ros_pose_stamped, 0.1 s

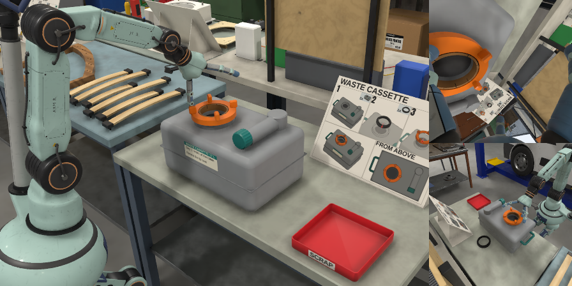R 523 93 1059, 64 13 -76, 74 14 65, 142, tips 0 -101 133, 90 52 133, -91 52 132. Base. Camera -166 -1152 1670, 41 75 -51, 85 -52 -7
pose: {position: {x: 0.5226, y: 0.0935, z: 1.0587}, orientation: {x: 0.595, y: 0.724, z: 0.272, w: 0.218}}
gripper: {position: 0.1421}
thumb: {thumb_x: 0.0000, thumb_y: -0.1010, thumb_z: 0.1333}
index: {index_x: 0.0900, index_y: 0.0516, index_z: 0.1326}
middle: {middle_x: -0.0910, middle_y: 0.0522, middle_z: 0.1321}
base: {forward: 0.0000, left: 0.0000, turn_left: 0.000}

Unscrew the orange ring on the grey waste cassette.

pose: {position: {x: 0.5105, y: 0.0368, z: 1.0586}, orientation: {x: 0.640, y: 0.687, z: 0.256, w: 0.231}}
thumb: {thumb_x: 0.0000, thumb_y: -0.1044, thumb_z: 0.1307}
index: {index_x: 0.0906, index_y: 0.0520, index_z: 0.1320}
middle: {middle_x: -0.0914, middle_y: 0.0524, middle_z: 0.1314}
base: {forward: 0.0001, left: 0.0002, turn_left: 0.000}
